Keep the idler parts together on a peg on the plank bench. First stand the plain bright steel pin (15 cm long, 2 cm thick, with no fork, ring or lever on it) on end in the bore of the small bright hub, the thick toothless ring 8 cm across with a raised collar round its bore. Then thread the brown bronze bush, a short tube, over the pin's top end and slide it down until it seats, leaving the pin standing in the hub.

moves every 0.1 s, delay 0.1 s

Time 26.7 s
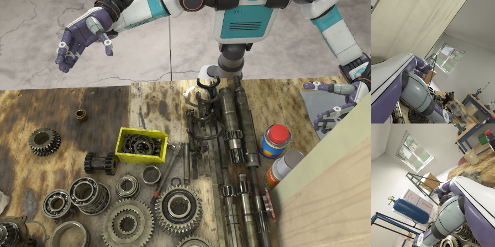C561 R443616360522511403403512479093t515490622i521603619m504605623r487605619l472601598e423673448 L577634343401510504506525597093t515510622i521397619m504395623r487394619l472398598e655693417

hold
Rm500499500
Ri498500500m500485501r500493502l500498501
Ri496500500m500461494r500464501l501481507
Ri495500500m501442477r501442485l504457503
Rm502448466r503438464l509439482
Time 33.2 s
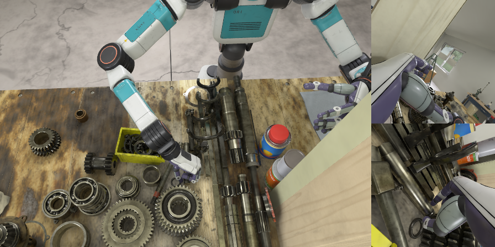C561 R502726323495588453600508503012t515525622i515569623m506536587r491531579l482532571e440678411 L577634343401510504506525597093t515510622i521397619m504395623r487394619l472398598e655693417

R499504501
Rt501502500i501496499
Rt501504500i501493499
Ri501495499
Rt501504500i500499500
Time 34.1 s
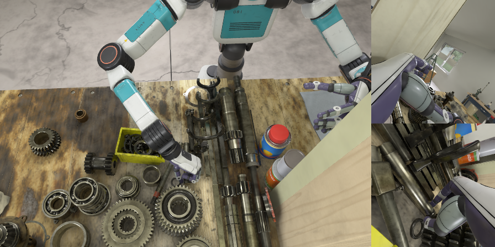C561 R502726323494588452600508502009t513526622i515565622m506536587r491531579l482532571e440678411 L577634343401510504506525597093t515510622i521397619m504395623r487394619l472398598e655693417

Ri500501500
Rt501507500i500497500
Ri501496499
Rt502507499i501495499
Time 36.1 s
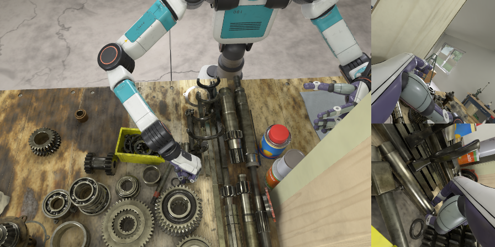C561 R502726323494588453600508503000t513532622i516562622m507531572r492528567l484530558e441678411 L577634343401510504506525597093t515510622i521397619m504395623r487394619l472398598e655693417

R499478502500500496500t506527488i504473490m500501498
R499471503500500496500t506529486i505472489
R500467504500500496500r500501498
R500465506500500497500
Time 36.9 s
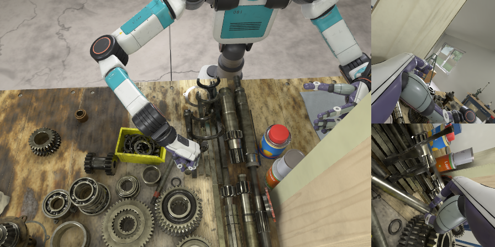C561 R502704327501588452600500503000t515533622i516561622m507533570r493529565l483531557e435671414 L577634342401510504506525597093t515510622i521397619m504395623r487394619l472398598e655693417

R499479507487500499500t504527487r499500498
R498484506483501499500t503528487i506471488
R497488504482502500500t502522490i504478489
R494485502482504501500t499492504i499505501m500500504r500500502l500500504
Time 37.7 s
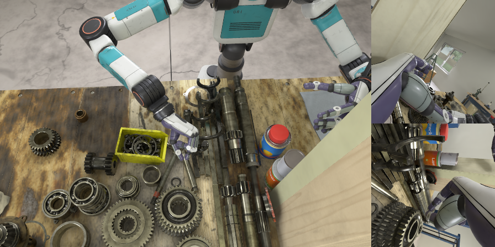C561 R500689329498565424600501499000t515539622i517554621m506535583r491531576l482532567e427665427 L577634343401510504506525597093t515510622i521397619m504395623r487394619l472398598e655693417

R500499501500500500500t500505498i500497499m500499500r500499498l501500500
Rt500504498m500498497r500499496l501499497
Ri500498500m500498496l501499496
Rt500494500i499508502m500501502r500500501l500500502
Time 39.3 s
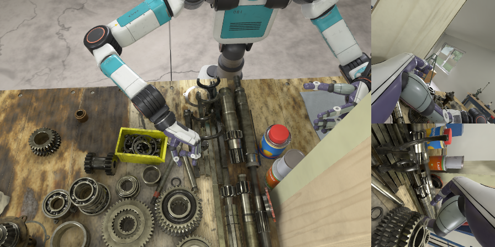C561 R502694326502575434599505509012t515526622i515570623m506537586r491531579l482532570e431668420 L577634343401510504506525597093t515510622i521397619m504395623r487394619l472398598e655693417

R512524487518488505500
R509526490515491504500
R505528494509494503500
R502526497504497502500
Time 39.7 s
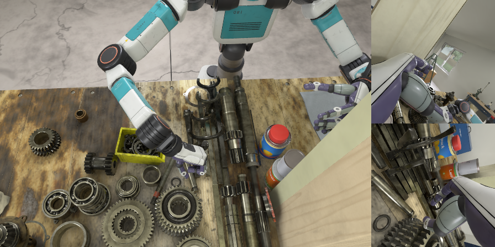C561 R507706321506589455596507527012t515526622i515570623m506537586r491531579l482532570e443672404 L577634342401510504506525597093t515510622i521397619m504395623r487394619l472398598e655693417

R500522500
R500515500
R501508500
R501501500
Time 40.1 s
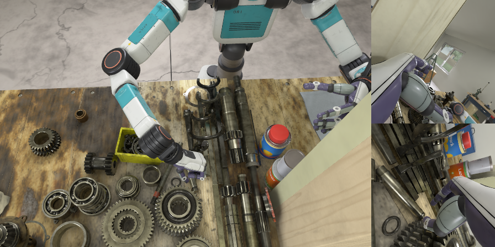C561 R507715321505590457596508529012t515526622i515570623m506537586r491531579l482532570e446675403 L577634342401510504506525597093t515510622i521397619m504395623r487394619l472398598e655693417

hold
hold
hold
R500499501
R499503501
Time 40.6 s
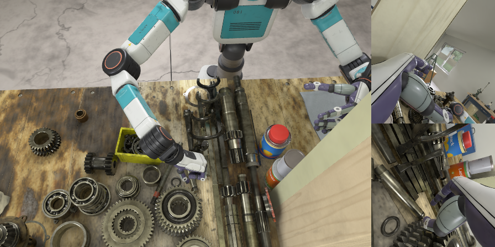C561 R507715321505590457596508529012t515526622i515570623m506537586r491531579l482532570e447676402 L577634342401510504506525597093t515510622i521397619m504395623r487394619l472398598e655693417

R499510499
R500516498
R501519498500499500500
R500518499
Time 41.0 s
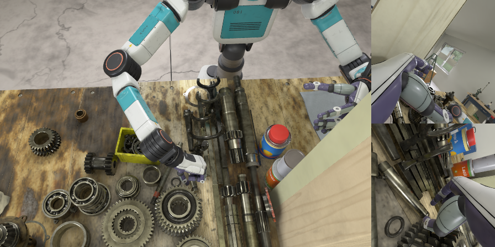C561 R507720320505590457596508529012t515526622i515570623m506537586r491531579l482532570e447677403 L577634342401510504506525597093t515510622i521397619m504395623r487394619l472398598e655693417

R500515499
R500511499
R500507500
R500503501 L500499501
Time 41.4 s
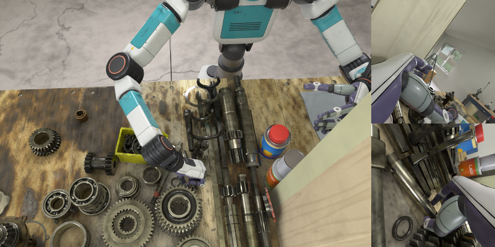C561 R507726320506590457595508529012t515526622i515570623m506537586r491531579l482532570e449680403 L577634342401510504506525597093t515510622i521397619m504395623r487394619l472398598e655693417

hold
R499501500 L499500499
hold
hold
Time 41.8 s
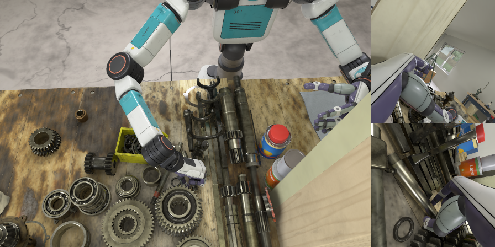C561 R507726320506590457595508529012t515526622i515570623m506537586r491531579l482532570e449680403 L577634343401510504506525597093t515510622i521397619m504395623r487394619l472398598e655693417

Rt500503500
Rt500505500i500498500
hold
Rt500504500
Rt500504500i500497500
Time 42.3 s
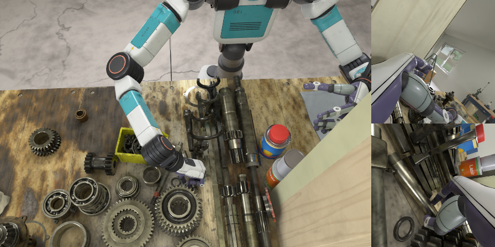C561 R507726320506590457595508529009t515529622i515570623m506537586r491531579l482532570e449680403 L577634342401510504506525597093t515510622i521397619m504395623r487394619l472398598e655693417

hold
Rt500499500i500496500
Ri501495500
Ri501494499
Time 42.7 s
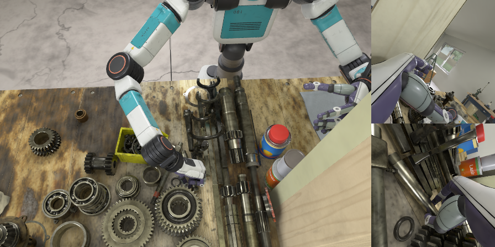C561 R507726320506590457595508529005t515532622i515569623m506537586r491531579l482532570e449680403 L577634342401510504506525597093t515510622i521397619m504395623r487394619l472398598e655693417

Ri501494499
Rt501506498i501493499r500500499
Rt502518494i503482496m500498496r500499496l501499497
R501500500t504528488i505472491 L501500501
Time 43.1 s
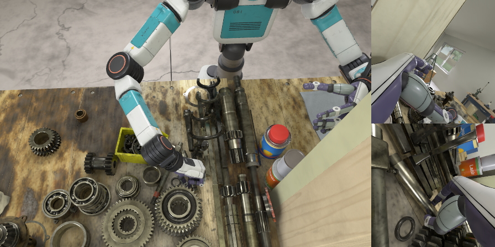C561 R507726320506590457595508529004t515531622i515565623m506536586r491531579l482532570e449680403 L577634343401510504507525597093t515510622i521397619m504395623r487394619l472398598e655693417

R502500500t503527487i505470489m500498496r500499496l502499496
Rt503528488i505470489m501498496r500499496l502500496 L501499500
Rt503525489i505473491m501498496r500499496l502500496
Rt503528487i504471489m501499496r500499496l501499496
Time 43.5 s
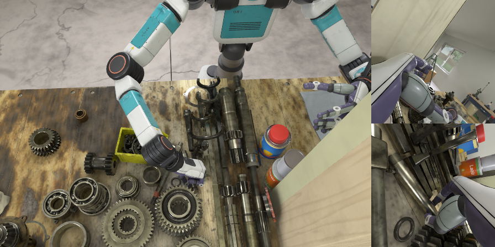C561 R507726320506590457595508529001t515532622i517563622m506534581r491530574l483531565e449680403 L577634342401510504506525597093t515510622i521397619m504395623r487394619l472398598e655693417

Ri505471489m500499496r500499496l501499496
R499500500t503526489i504474491m500499496r500499496l500499496 L499500501
R499499501t502518493i502483495m500499496r500499496l500500496
R499496501501500500500t501515495i501486496m500499496r500499496
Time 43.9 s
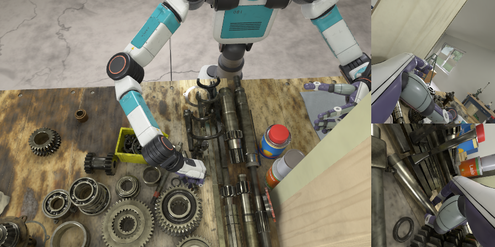C561 R507726320506590457595508529000t515532622i517563623m507533577r492529570l484530560e449680403 L577634342401510504506525597093t515510622i521397619m504395623r487394619l472398598e655693417

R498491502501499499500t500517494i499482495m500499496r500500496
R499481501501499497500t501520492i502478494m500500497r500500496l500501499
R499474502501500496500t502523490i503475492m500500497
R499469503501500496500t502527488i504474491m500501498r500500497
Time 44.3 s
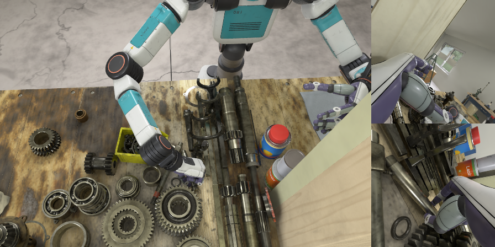C561 R507723320508591459595505530000t516532622i516563622m507531572r492528566l483531557e448679402 L577634342401510504506525597093t515510622i521397619m504395623r487394619l472398598e655693417

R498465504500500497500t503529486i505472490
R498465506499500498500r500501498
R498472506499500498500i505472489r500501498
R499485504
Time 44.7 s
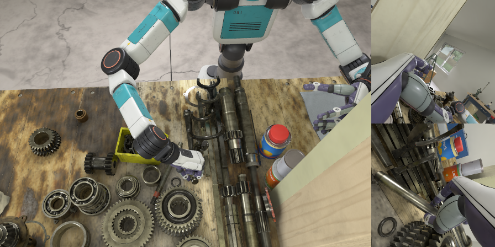C561 R506709322512590459595501530000t516532622i516563622m507532570r492528565l483531556e445674403 L577634342401510504506525597093t515510622i521397619m504395623r487394619l472398598e655693417

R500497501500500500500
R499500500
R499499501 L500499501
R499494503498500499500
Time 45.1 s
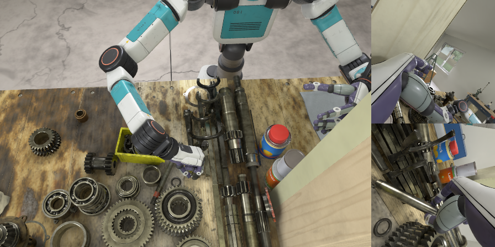C561 R506706322513590458596500530000t515533622i516563622m507532570r492529564l483531556e444673404 L577634342401510504506525597093t515510622i521397619m504395623r487394619l472398598e655693417

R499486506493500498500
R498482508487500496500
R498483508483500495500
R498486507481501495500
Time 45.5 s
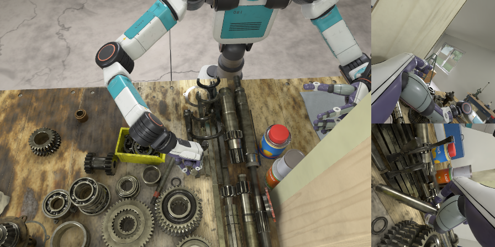C561 R506701324516584449596500529000t515533622i516562622m507532570r492529564l483531556e440673409 L577634342401510504506525597093t515510622i521397619m504395623r487394619l472398598e655693417

R497486506480502495500
R494484505482506496500
R491481503484510497500
R487478502486513498500
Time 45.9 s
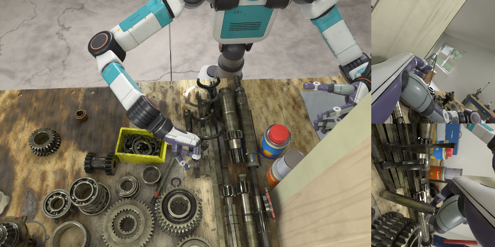C561 R504695325518565427597501525000t516532622i516562622m507532570r492529564l483531556e432672420 L577634342401510504506525597093t515510622i521397619m504395623r487394619l472398598e655693417

R481478500489515499500
R474480498490515500500
R468485497492514500500
R463490496493512500500
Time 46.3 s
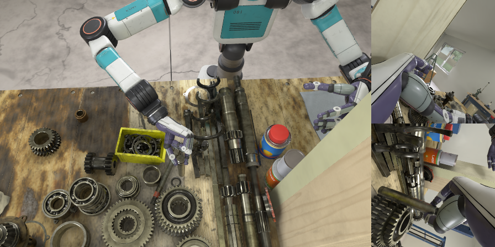C561 R495686325502551414600503503000t516532622i516562622m507532570r492529564l483531556e426665430 L577634343401510504506525597093t515510622i521397619m504395623r487394619l472398598e655693417

R460494495494510500500
R458497495495509500500
R458497495495509500500
R461498495495507500500
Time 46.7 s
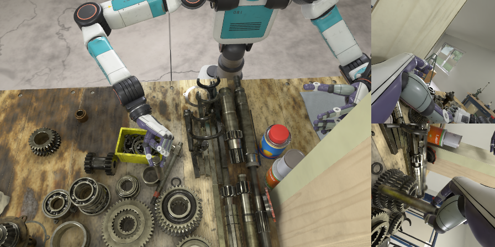C561 R478684322487543410599502487000t516532622i516562622m507532570r492529564l483531556e421658438 L577634342401510504506525597093t515510622i521397619m504395623r487394619l472398598e655693417

R465500494497505500500
R469501494498504500500
R470500495498504500500
R474501496498503500500
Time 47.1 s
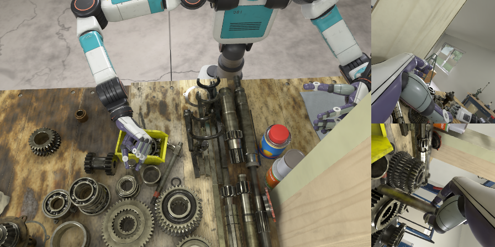C561 R462684319480538410598501478000t516532622i516562622m507532570r492529564l483531556e420653442 L577634342401510504506525597093t515510622i521397619m504395623r487394619l472398598e655693417

R479500497
R486500499499501501500
R493498501
L500499501
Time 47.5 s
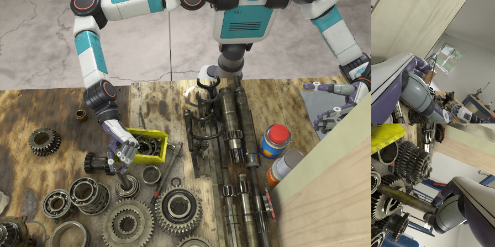C561 R452684317477536410597500476000t516532622i516562622m507532570r492529564l483531556e420653443 L577634342401510504506525597093t515510622i521397619m504395623r487394619l472398598e655693417

R500498501t501529486
hold
R500500500
R500503500502500500500
